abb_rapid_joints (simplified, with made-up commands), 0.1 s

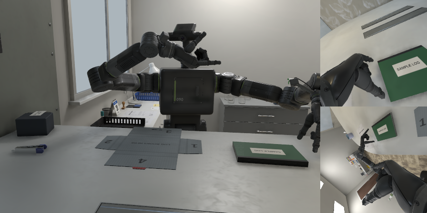R joints 99 37 -68 91 -35 54 -59, 429 28 356, -25 89 38, 20 43 -88, 67, tips 15 -12 123, 21 106 124, 5 33 86, -9 31 82, -19 32 77. L joints 75 50 -52 72 80 -73 15, 604 325 57, -5 -30 -95, -99 11 2, 67, tips 15 12 123, 21 -106 124, 6 -33 87, -9 -30 82, -19 -32 77. Torso joints 381. Camera 1375 -188 346, -98 3 -21, 3 100 0
T_ROB_R: MoveAbsJ [98.6,37.5,-67.5,91.2,-34.9,54.3,-59.2], v10, fine, tool0;
T_ROB_R: g_MoveTo 66.8;
T_ROB_R: Set_thumb [15.1,-12.3,123.0];
T_ROB_R: Set_index [21.1,105.7,124.2];
T_ROB_R: Set_middle [5.5,33.3,86.3];
T_ROB_R: Set_ring [-8.8,30.5,82.2];
T_ROB_R: Set_little [-19.1,32.3,76.9];
T_ROB_L: MoveAbsJ [75.3,49.9,-52.3,71.7,80.5,-72.6,15.2], v10, fine, tool0;
T_ROB_L: g_MoveTo 66.5;
T_ROB_L: Set_thumb [15.1,12.3,123.0];
T_ROB_L: Set_index [21.1,-105.7,124.2];
T_ROB_L: Set_middle [5.7,-32.9,86.9];
T_ROB_L: Set_ring [-8.8,-30.1,82.4];
T_ROB_L: Set_little [-18.9,-32.4,76.5];
Set_torso [381.1];

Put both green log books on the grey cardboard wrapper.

T_ROB_R: MoveAbsJ [93.6,34.0,-68.4,90.3,-20.5,39.8,-39.4], v300, fine, tool0;
T_ROB_R: g_MoveTo 66.5;
T_ROB_R: Set_thumb [14.9,-12.0,123.1];
T_ROB_R: Set_middle [5.5,33.4,86.3];
T_ROB_R: Set_ring [-9.1,30.5,83.0];
T_ROB_R: Set_little [-17.5,32.5,76.6];
T_ROB_L: MoveAbsJ [75.4,49.9,-52.3,71.7,80.5,-72.7,15.2], v10, fine, tool0;
T_ROB_L: Set_thumb [15.1,12.0,123.1];
T_ROB_L: Set_middle [5.7,-32.8,86.8];
T_ROB_L: Set_ring [-9.1,-30.4,82.0];
T_ROB_L: Set_little [-17.7,-32.6,76.0];
Set_torso [379.8];
